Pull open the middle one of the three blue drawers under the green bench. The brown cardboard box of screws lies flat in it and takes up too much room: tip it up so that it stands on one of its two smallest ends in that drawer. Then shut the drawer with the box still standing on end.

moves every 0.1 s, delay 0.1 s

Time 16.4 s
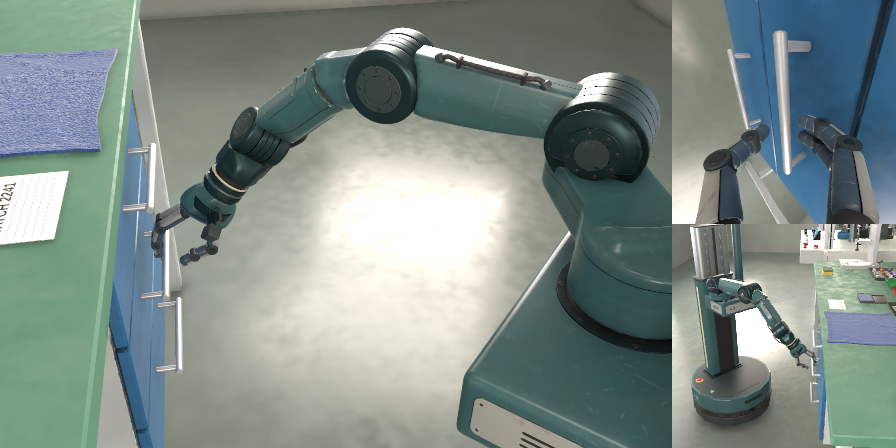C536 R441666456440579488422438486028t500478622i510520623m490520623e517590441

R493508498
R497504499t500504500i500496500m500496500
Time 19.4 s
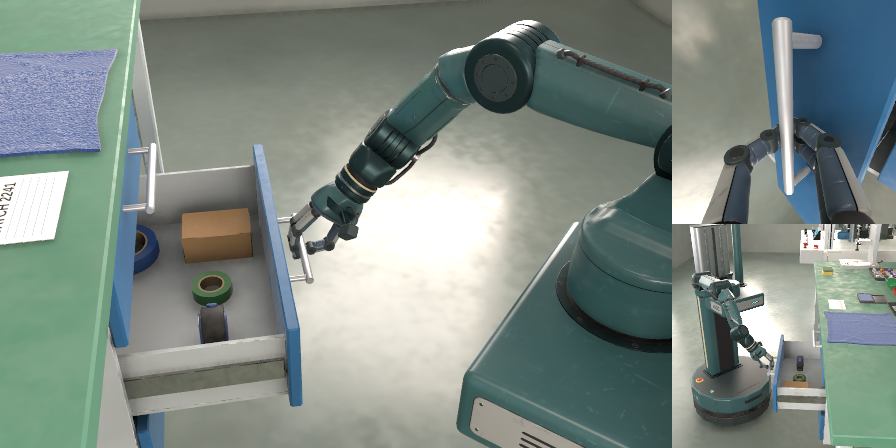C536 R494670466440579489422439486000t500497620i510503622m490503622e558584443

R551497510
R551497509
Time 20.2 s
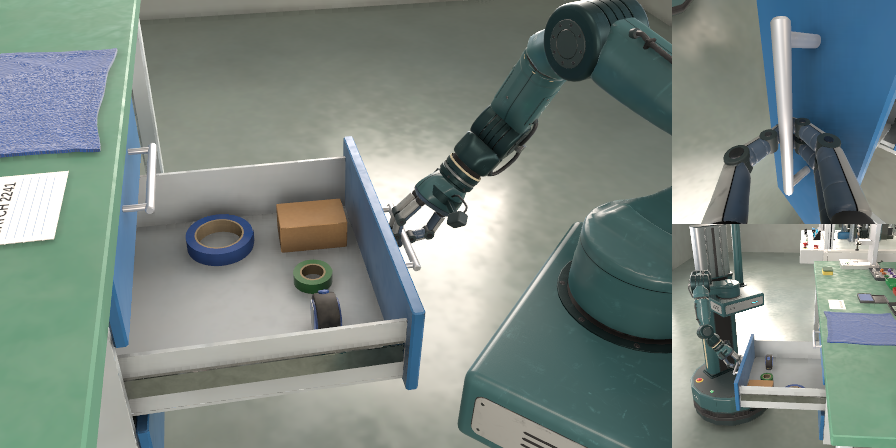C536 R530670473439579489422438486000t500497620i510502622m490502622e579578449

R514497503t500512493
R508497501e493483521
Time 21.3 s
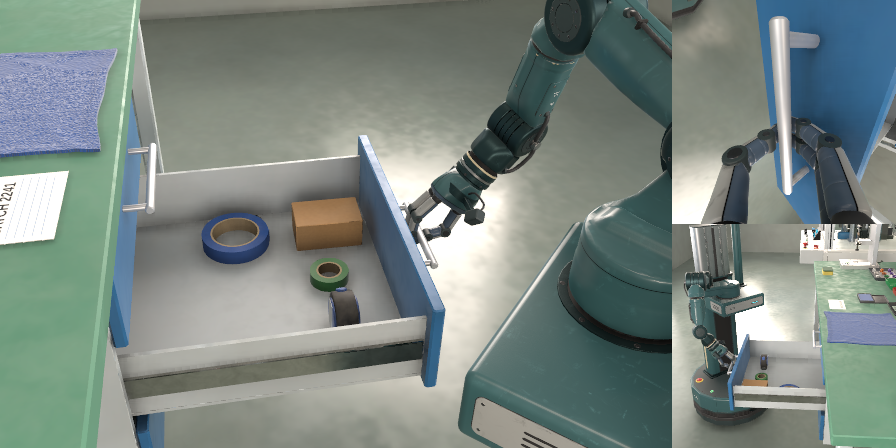C536 R534669473440579489422439486000t500494621i510503622m490503622e578573455

Rt500492500i500510500m500510500
Rt500490500i500512500m500512500
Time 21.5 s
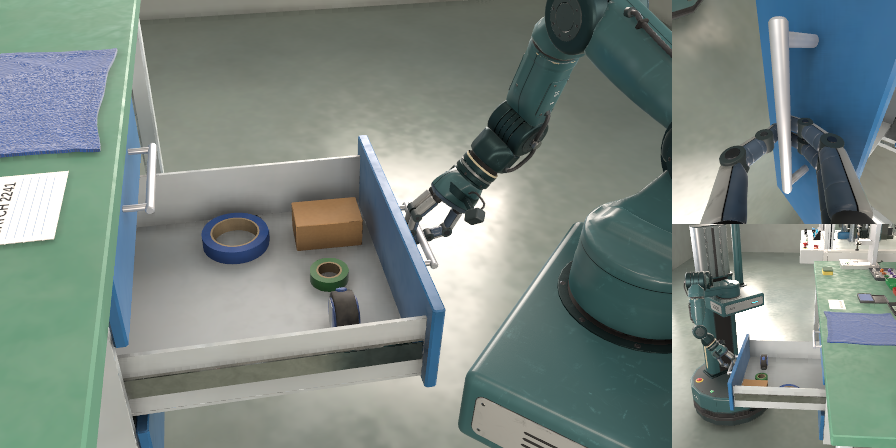C536 R534669473440579489422439486000t500492621i510506622m490506622e578573455

Rt500493501i500508501m500508501
Rt500497501
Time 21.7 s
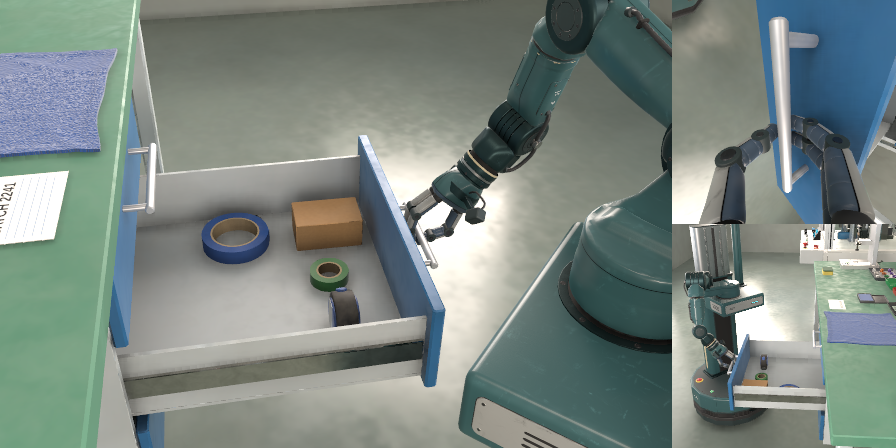C536 R534669473440579489422439486013t500485622i510513622m490513622e578573455

Rt500496501i500505501m500505501
R501497500t500496500
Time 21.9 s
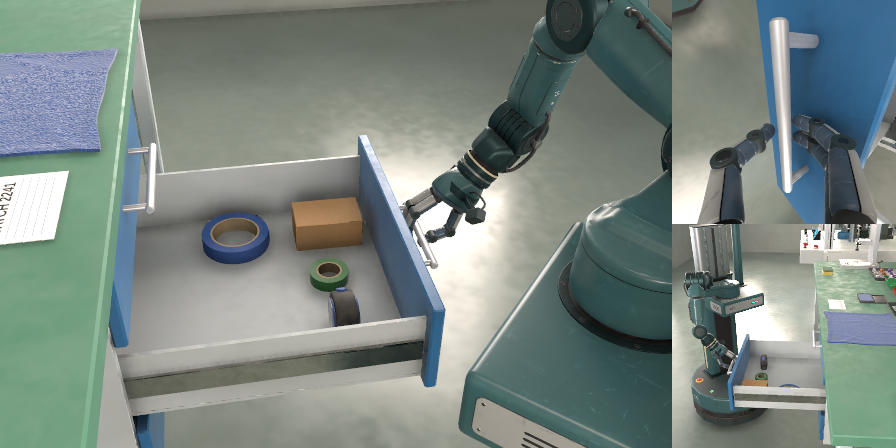C536 R534669473440579489422439486018t500483622i510516623m490516623e578573455

R504493501t500496500i500504500m500504500
R508488501
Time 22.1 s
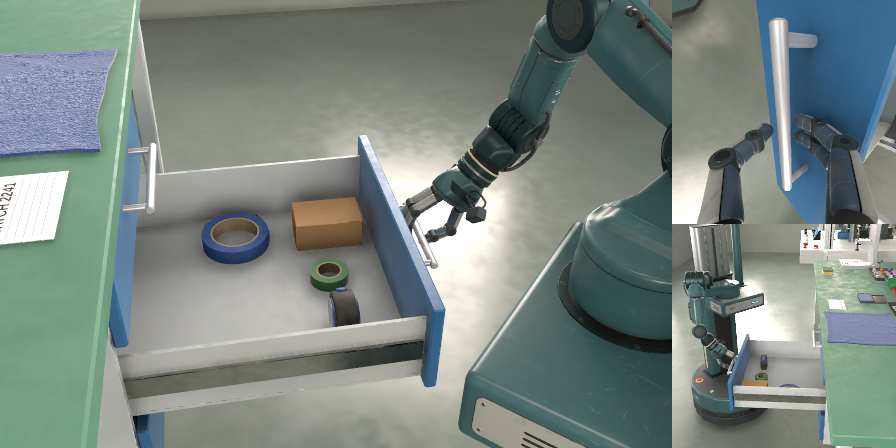C536 R535668474440579488422439486024t500480622i510518623m490518623e579572455

R511483502500501499500
R510479502499504498500e505476498
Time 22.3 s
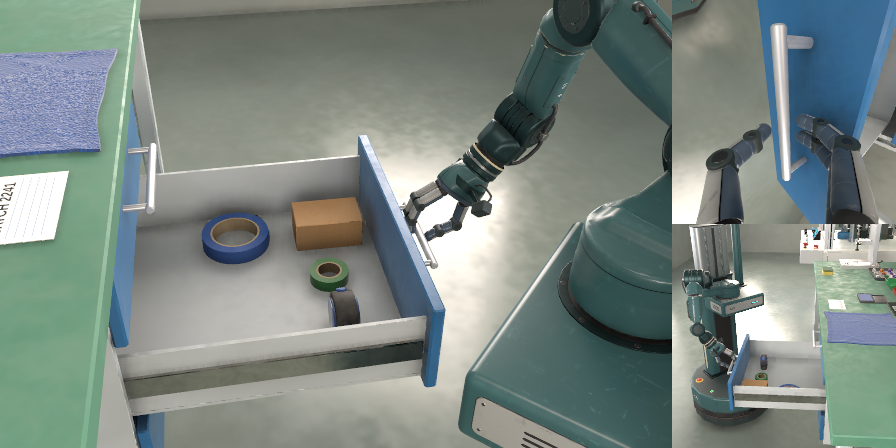C536 R537664474440579489422439486025t500480622i510519623m490519623e581569454

R506476502498507496500t500497500i500503500m500503500e501475496
R499477502498510493500t500489500i500512500m500512500
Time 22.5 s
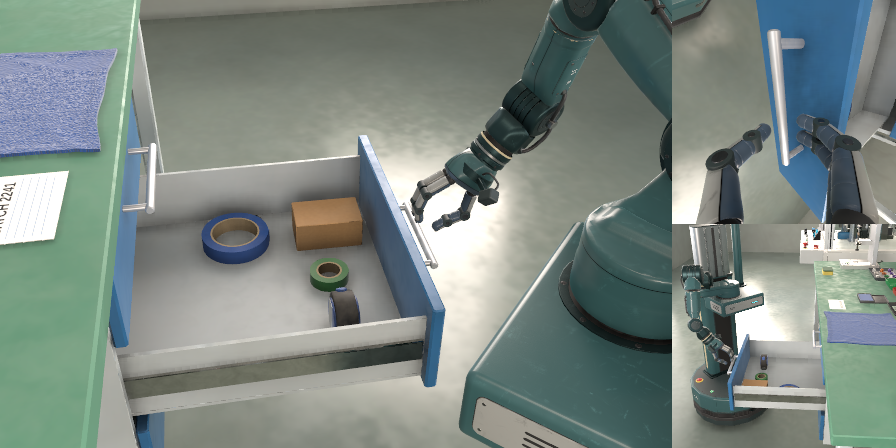C536 R539660475441580490421440490026t500479622i510519623m490519623e581566454

R494477501497513492500t500481500i500520500m500520500
R491478501496515491500t500475500i500525500m500525500
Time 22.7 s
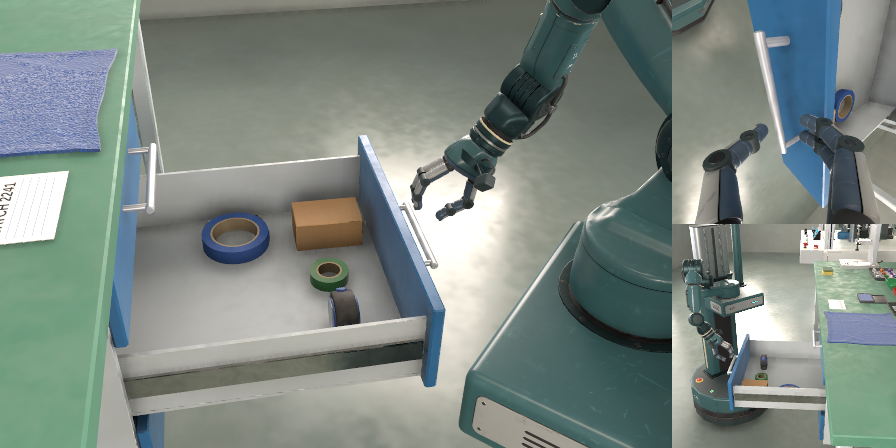C536 R538655475445583494417445498037t500474623i510525623m490525623e580560452

R490479501496515490500t500478500i500522500m500522500
R488481502496515489500
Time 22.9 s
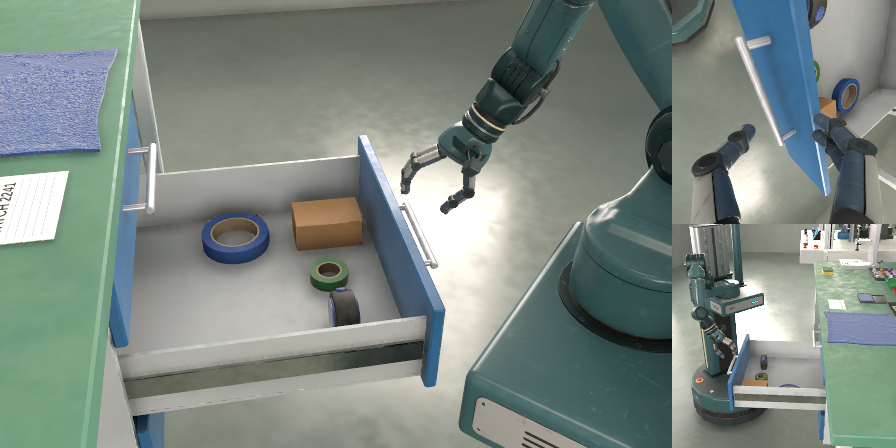C536 R536649476452588498413453512073t500456623i510543624m490543624e576551448

R486483503496516489500t500493499
R483488504496516490500
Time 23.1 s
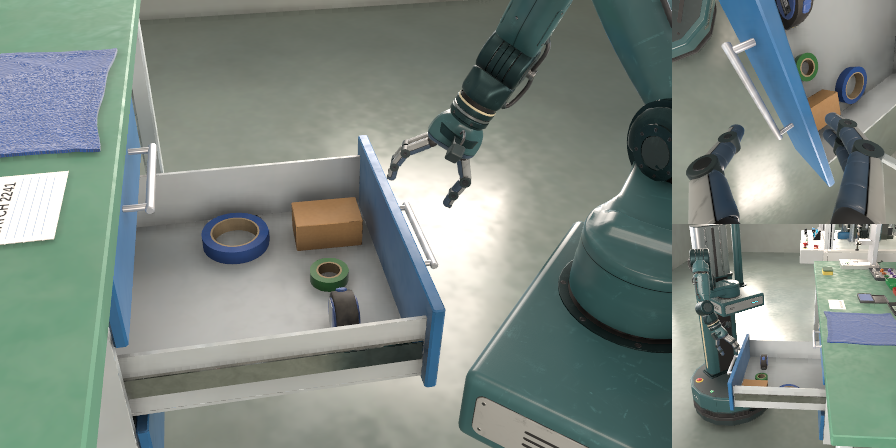C536 R533646477460591501411461524085t500450623i510549624m490549624e571547446

R480492506496516490500
R478495507496516490500
